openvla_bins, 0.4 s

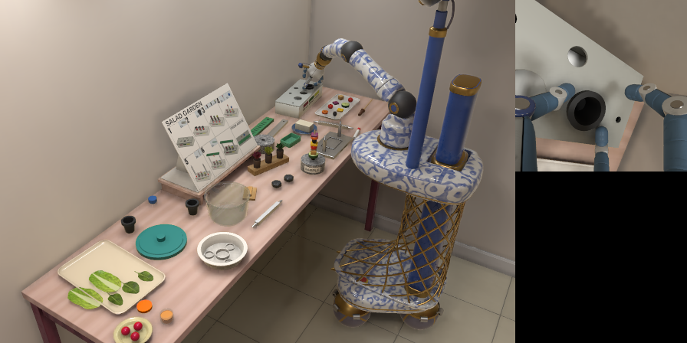R 271 -479 2772, -30 43 85, 51 -68 53, 69, tips 0 -43 147, 35 20 146, -37 22 147. Base. Camera 2074, 0 -84 -55

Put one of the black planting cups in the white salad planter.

128 122 120 128 128 128 139 128 124 128 131 129 128 126 129 128 128 128 128
